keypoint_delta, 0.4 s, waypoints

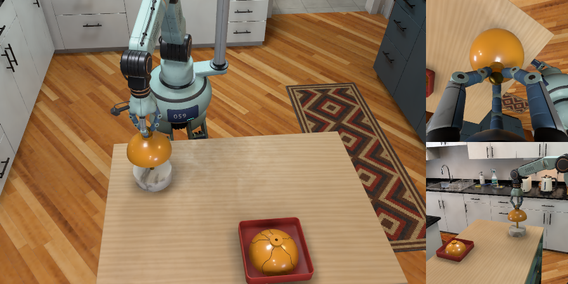R -213 875 953, 0 100 -1, -5 1 100, 21, tips 0 -19 147, 15 10 145, -17 9 146. Base. Camera 1115, 1 70 72, 100 -1 0

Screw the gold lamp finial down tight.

R500500501529499499472499501t500494499i504502500m496503500
